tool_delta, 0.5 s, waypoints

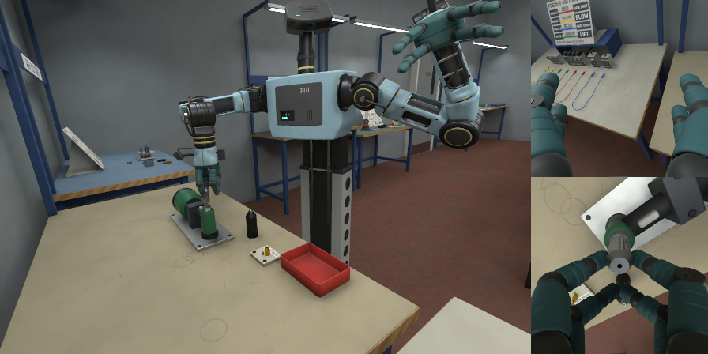R -177 240 725, 0 100 0, 0 0 100, 17, tips 18 -16 131, 19 17 131, -19 5 127, -19 -6 127. L 307 -83 487, -41 34 -85, -81 30 51, 112, tips 19 66 131, 19 -66 131, -19 -66 131, -19 66 131. Base. Camera 399, -2 27 96, 100 6 0

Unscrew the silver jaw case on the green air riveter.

R500497500500500518514t500492500i500507500m500513502r500489502 L500500500500500500500 B500500500
